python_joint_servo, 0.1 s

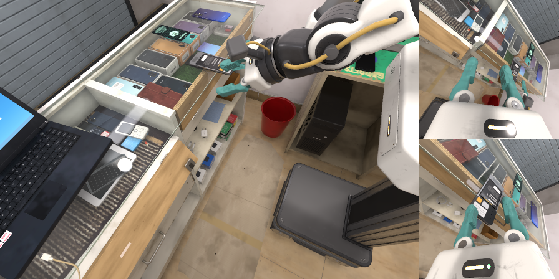R joints -27 40 -6 117 19 -45 -62, 570 -35 977, 92 9 -38, 37 -50 79, 44. L joints -50 0 -53 135 -8 -9 33, 496 192 1099, 81 1 -59, 27 -89 36, 40. Torso joints 691. Camera 363 479 1368, 30 -45 -84, -89 -46 -7
right.servo_j([-0.463, 0.703, -0.108, 2.044, 0.331, -0.786, -1.077])
right.gripper.move(0.044)
left.servo_j([-0.881, -0.005, -0.921, 2.363, -0.141, -0.162, 0.581])
left.gripper.move(0.040)
torso.move(0.691)

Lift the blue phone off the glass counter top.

right.servo_j([-0.542, 0.765, -0.133, 2.061, 0.434, -0.958, -1.165])
left.servo_j([-0.842, 0.098, -0.961, 2.348, -0.692, -0.369, 1.201])
